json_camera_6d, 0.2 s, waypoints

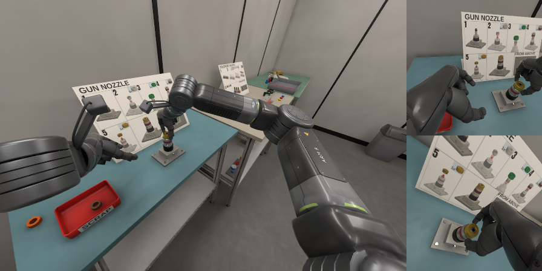R -143 -6 537, -7 81 59, -64 -49 60, 22, tips 15 21 124, 15 73 126, 7 43 66, -10 41 58, -22 41 51. L -222 45 385, 31 29 91, 83 38 -41, 35, tips 15 -12 124, 15 -81 126, 7 -43 74, -10 -40 66, -22 -40 59. Base. Camera 438, 8 -80 -59
{"right": {"position": [-0.143, -0.006, 0.537], "rotation": [-0.769, 0.335, -0.545, -0.636, -0.487, 0.598], "gripper": 0.022, "thumb": [0.015, 0.021, 0.124], "index": [0.015, 0.073, 0.126], "middle": [0.007, 0.043, 0.066], "ring": [-0.010, 0.041, 0.058], "little": [-0.022, 0.041, 0.051]}, "left": {"position": [-0.222, 0.045, 0.385], "rotation": [0.462, -0.878, 0.122, 0.830, 0.381, -0.407], "gripper": 0.035, "thumb": [0.015, -0.012, 0.124], "index": [0.015, -0.081, 0.126], "middle": [0.007, -0.043, 0.074], "ring": [-0.010, -0.040, 0.066], "little": [-0.022, -0.040, 0.059]}, "base": [0.000, 0.000, 0.000]}

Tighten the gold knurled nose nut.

{"right": {"position": [-0.143, -0.006, 0.537], "rotation": [-0.380, 0.524, -0.762, -0.922, -0.280, 0.268], "gripper": 0.022, "thumb": [0.015, 0.020, 0.124], "index": [0.015, 0.073, 0.126], "middle": [0.006, 0.043, 0.072], "ring": [-0.010, 0.041, 0.061], "little": [-0.022, 0.039, 0.056]}, "left": {"position": [-0.223, 0.045, 0.385], "rotation": [0.463, -0.878, 0.123, 0.830, 0.381, -0.408], "gripper": 0.035, "thumb": [0.015, -0.011, 0.124], "index": [0.015, -0.081, 0.126], "middle": [0.007, -0.044, 0.074], "ring": [-0.010, -0.040, 0.065], "little": [-0.022, -0.040, 0.059]}, "base": [-0.001, 0.000, 0.000]}
